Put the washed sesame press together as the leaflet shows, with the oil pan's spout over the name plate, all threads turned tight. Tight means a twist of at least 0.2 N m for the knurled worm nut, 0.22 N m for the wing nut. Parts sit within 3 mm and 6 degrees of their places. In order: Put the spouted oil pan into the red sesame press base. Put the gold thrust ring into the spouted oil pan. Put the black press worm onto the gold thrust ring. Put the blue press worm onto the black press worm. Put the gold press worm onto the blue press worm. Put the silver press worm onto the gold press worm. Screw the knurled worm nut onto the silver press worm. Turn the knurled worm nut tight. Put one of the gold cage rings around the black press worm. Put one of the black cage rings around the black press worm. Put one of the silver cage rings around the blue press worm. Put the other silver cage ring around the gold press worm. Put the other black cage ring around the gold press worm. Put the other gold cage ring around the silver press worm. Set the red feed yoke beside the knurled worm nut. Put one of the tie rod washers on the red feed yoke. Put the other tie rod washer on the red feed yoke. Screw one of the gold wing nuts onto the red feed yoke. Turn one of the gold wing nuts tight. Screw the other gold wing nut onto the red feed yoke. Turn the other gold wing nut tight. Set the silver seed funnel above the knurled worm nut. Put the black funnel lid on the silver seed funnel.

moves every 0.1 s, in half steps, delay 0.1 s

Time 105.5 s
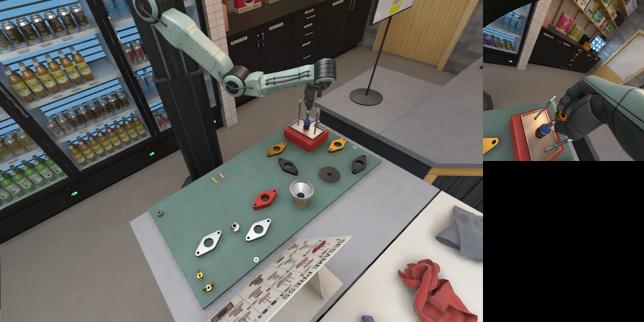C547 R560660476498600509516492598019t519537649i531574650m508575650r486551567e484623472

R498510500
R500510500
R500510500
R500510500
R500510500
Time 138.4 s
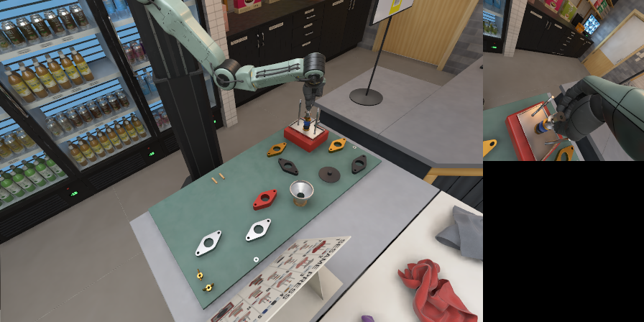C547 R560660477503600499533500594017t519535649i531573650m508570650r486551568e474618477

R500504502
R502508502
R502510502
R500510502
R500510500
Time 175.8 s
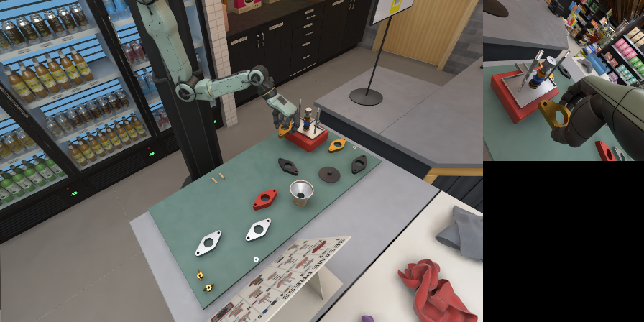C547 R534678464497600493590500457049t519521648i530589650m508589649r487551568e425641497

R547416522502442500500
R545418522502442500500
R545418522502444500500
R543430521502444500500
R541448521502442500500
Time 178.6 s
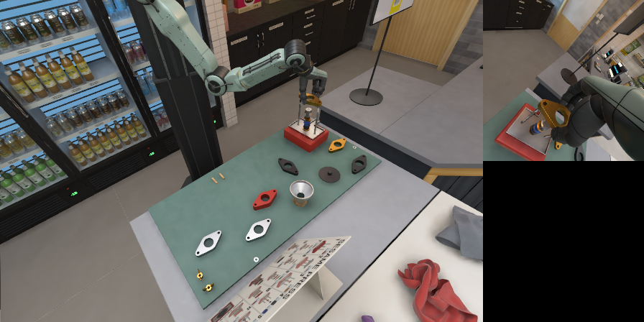C547 R560652477504600495576500565049t520521649i530589650m508589649r487551568e463627483

R498506500
R498508500
R498508500
R498508500
R498508500
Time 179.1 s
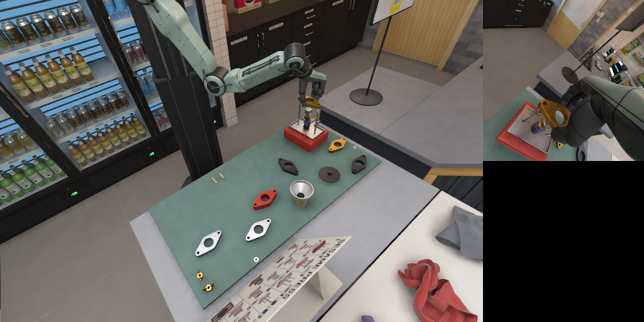C547 R560655477504600494577501564049t520521649i530589650m508589649r487551568e462628484

R498508500
R500508500
R500506500
R500506500t502540488m500480494
hold
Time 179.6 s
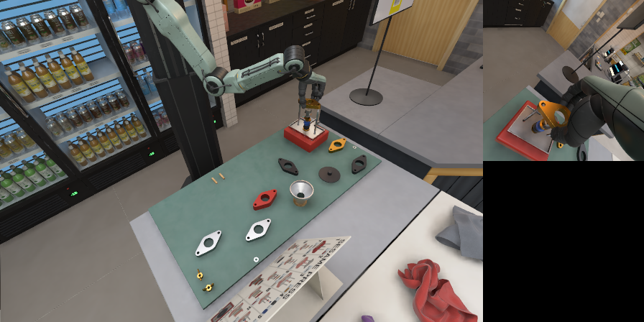C547 R560657477504600494577501564049t521521649i530589650m507588649r487551568e461628484

R498502498
hold
hold
R498504500
R498516500
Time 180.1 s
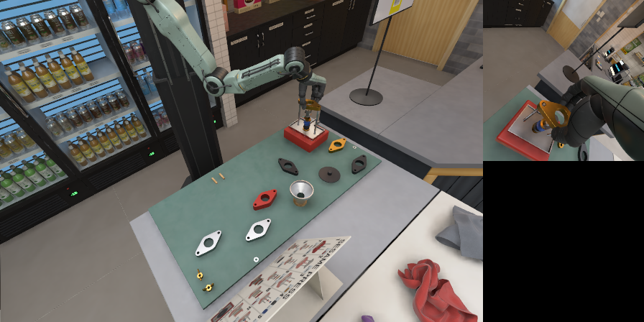C547 R560658477504600494577501564049t520521648i531589650m508589650r487551568e461628484

R498534500
R498550500
R496574501
R494592503
R496590503
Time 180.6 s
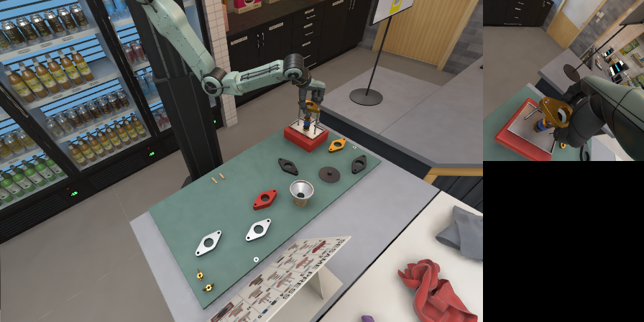C547 R560666477505600494577500564045t515524648i531587650m508588649r487551568e459629484

R499564504t508536488i498481495m500486496
R495552509t506527491i499483496m500492499
R495560507t506529490i499486497
R495568507t507530490i499486498
R495560507m500498503
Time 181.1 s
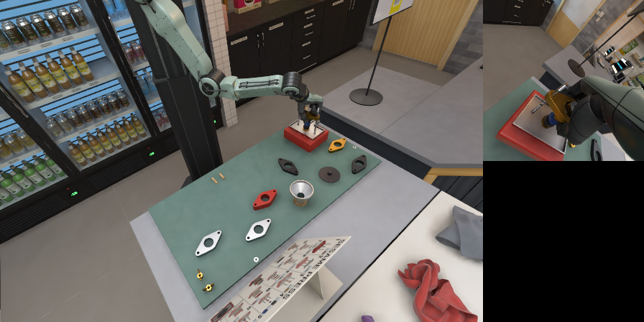C547 R561680476507600495577498564017t516536645i531579648m507566641r487551568e457630485

R493558507
hold
hold
R493560509t503515496i499492498m500500503
Rt500501500i500501500m500500501
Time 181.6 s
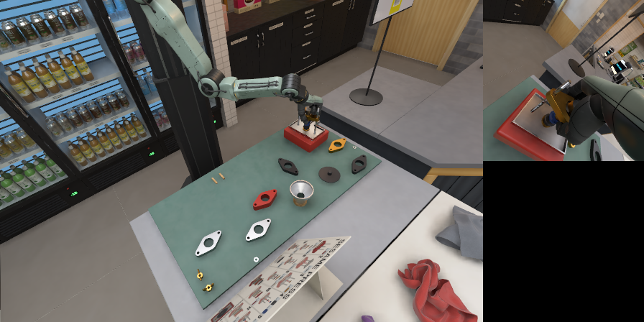C547 R561681476509599494577497564015t517536645i531577649m507564639r487551567e457631485

Rt500500499m500501501
Rt500501499i500502500
Rt500503499i500502500m500504505
Ri500502500m501507508
Rt498502499i500506500m501513511
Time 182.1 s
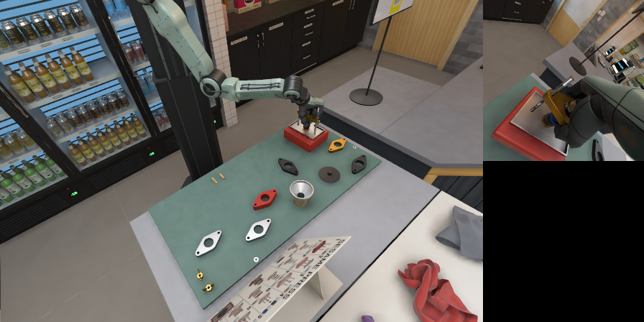C547 R563684476508599493577498564021t518529646i531578649m507559630r487551567e457631485

R481534507t500495501i500510501m502527517r500499503
Rt501488502i500513501m502535520r500497509
R491522507t502483503i500513501m502538510r500498508
Rt503484502i500511501m501534503r500499507
Rt502492500i500507500m500514500r500500504
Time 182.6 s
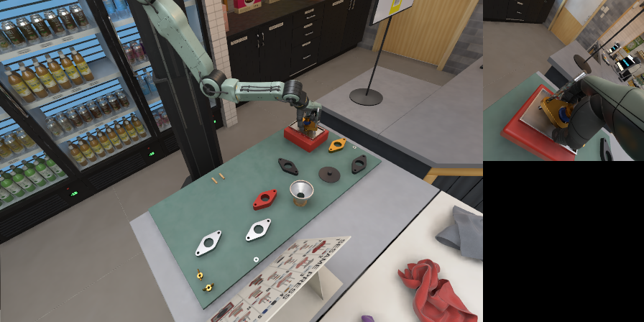C547 R560689477504600494577501564059t518517648i531593650m509597650r487549575e456631486

R497500496t501500500i500503500m499494500r500499503
Rt500504500m499485499
R500502500r500500501
Ri500499500
hold
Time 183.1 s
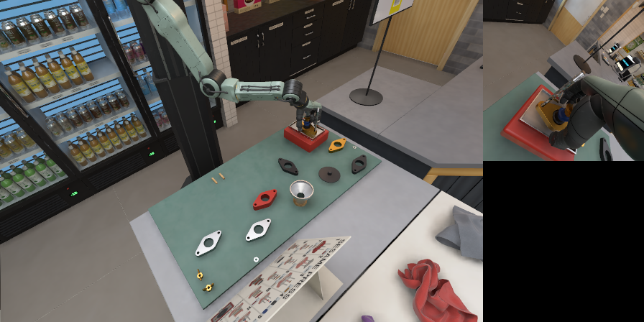C547 R560688477504600494577501564069t520512649i531600650m508601650r487548579e456631485

hold
R500500500
hold
hold
hold
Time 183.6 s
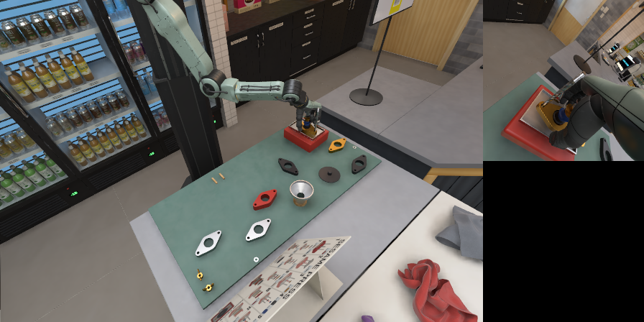C547 R560688477504600494577501564068t520513649i531599650m508600650r487548580e456631485

R500486500t500498500i500503500m500502500
R500468500t500497500i500504500m500503500
R500440500
R500418500
R500404500
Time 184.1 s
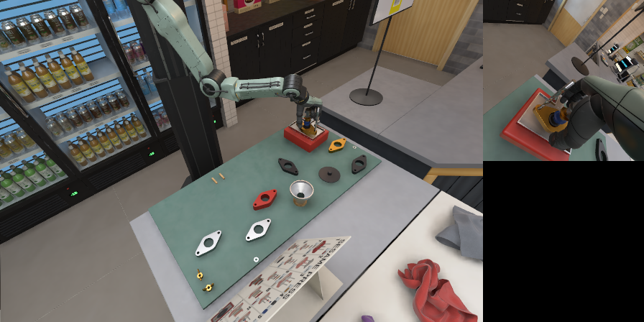C547 R560681477504600494577500564073t520511649i531603650m508602650r487548580e457631485

R500400500
R500398500
R497400496
R487412480
R476434459
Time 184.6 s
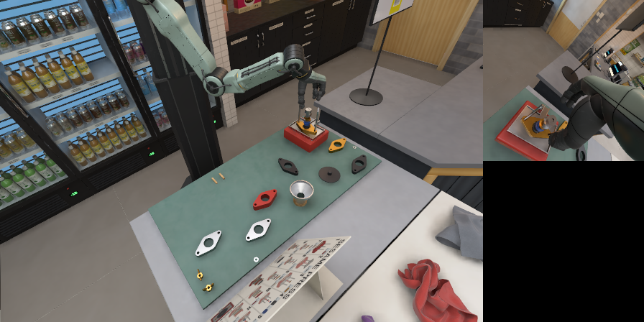C547 R560653477505600494577500564074t520510649i531603650m508603650r487548580e462628483

R466484440
R460532429502502502500
R461562433
R464574438500502500500
R466578442
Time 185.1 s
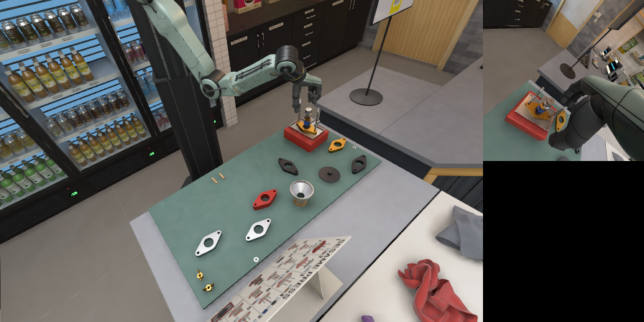C547 R551652461504600495577500563074t520510649i531603650m508603650r487548580e458628477

R466580444498502500500
R466578444
R466578442500502500500
R468576442
R466578442
